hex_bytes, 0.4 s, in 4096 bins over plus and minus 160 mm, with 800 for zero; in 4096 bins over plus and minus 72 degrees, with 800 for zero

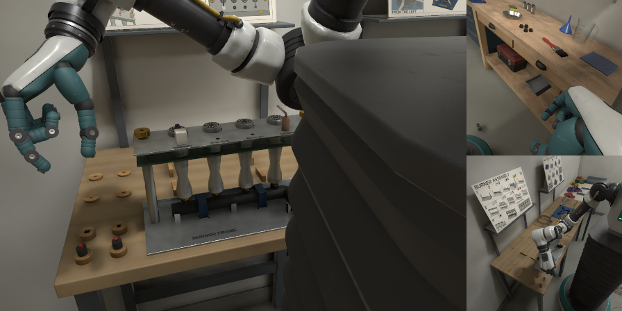R -200 166 354, 26 92 -28, -73 0 -68, 21, tips 15 22 124, 15 72 125, 7 43 74, -10 40 66, -22 39 60. Base. Camera 393, -1 44 90, 100 2 0

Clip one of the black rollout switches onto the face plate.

7127878FF834802784C7E800800800800800800800800800800800800800800800800800800
